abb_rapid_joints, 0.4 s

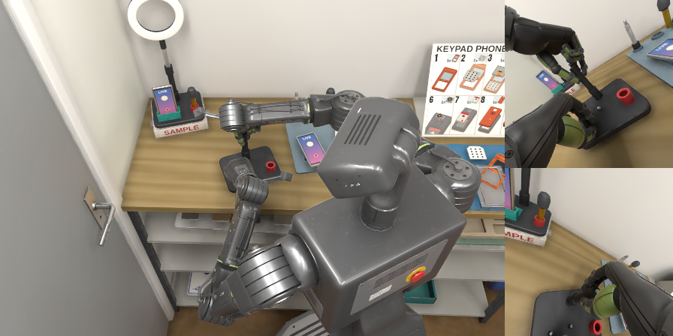R joints 85 -5 -87 63 50 -102 108, 565 34 106, -1 1 -100, 73 -69 -1, 10, tips 15 35 124, 24 58 125, 6 62 125, -10 42 57, -22 41 51. L joints 19 18 -37 120 -4 -78 35, 481 80 31, 29 -4 -96, -95 13 -30, 1, tips 15 -41 123, 24 -56 125, 6 -56 125, -10 -40 66, -22 -39 60. Torso joints 453. Base. Camera -313 385 1148, 57 -24 -78, -45 -89 -5
T_ROB_R: MoveAbsJ [84.7,-4.8,-87.5,63.4,49.6,-102.5,107.5], vmax, fine, tool0;
T_ROB_R: g_MoveTo 10.2;
T_ROB_R: Set_thumb [14.7,34.6,123.9];
T_ROB_R: Set_index [24.0,58.0,125.1];
T_ROB_R: Set_middle [6.1,61.7,124.7];
T_ROB_R: Set_ring [-10.1,42.0,56.6];
T_ROB_R: Set_little [-21.5,41.2,51.2];
T_ROB_L: MoveAbsJ [18.6,17.8,-36.6,120.5,-3.6,-78.3,35.2], vmax, fine, tool0;
T_ROB_L: g_MoveTo 0.7;
T_ROB_L: Set_thumb [15.4,-40.7,123.0];
T_ROB_L: Set_index [23.5,-56.4,125.3];
T_ROB_L: Set_middle [6.3,-56.4,125.0];
T_ROB_L: Set_ring [-9.9,-39.8,66.2];
T_ROB_L: Set_little [-21.5,-38.9,60.0];
Set_torso [453.0];
Set_base [0.0,0.0,0.0];

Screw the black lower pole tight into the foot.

T_ROB_R: MoveAbsJ [87.1,-6.2,-90.8,60.8,53.7,-102.2,110.4], vmax, fine, tool0;
T_ROB_R: g_MoveTo 8.7;
T_ROB_R: Set_thumb [14.6,33.6,123.9];
T_ROB_R: Set_index [24.1,59.1,125.2];
T_ROB_R: Set_middle [6.1,62.9,124.9];
T_ROB_R: Set_ring [-10.5,42.3,56.3];
T_ROB_R: Set_little [-21.2,41.3,51.1];
T_ROB_L: MoveAbsJ [17.9,17.8,-37.1,118.9,-4.1,-77.3,35.5], vmax, fine, tool0;
T_ROB_L: g_MoveTo 17.9;
T_ROB_L: Set_thumb [15.6,-23.7,127.0];
T_ROB_L: Set_index [23.6,-56.0,125.5];
T_ROB_L: Set_middle [6.3,-56.5,124.8];
T_ROB_L: Set_ring [-9.9,-39.7,66.1];
T_ROB_L: Set_little [-21.3,-38.9,60.1];
Set_torso [450.9];
